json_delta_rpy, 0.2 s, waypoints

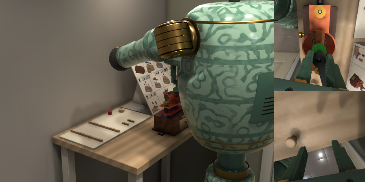R 464 -334 112, 1 0 -100, 31 -95 1, 46. L 367 -21 207, -1 0 -100, 98 18 -1, 22. Base. Camera -888 939 697, 81 -49 -32, -52 -85 0

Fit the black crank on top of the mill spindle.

{"right": {"position": {"x": -0.1, "y": 0.1, "z": -0.1}}, "left": {"position": {"x": -0.4, "y": 0.4, "z": -8.4}, "rotation": {"roll": 0.0, "pitch": -0.1, "yaw": 0.0}, "grip": 0.00}, "base": {"forward": 0.1, "left": 0.1, "turn_left": 0.0}}
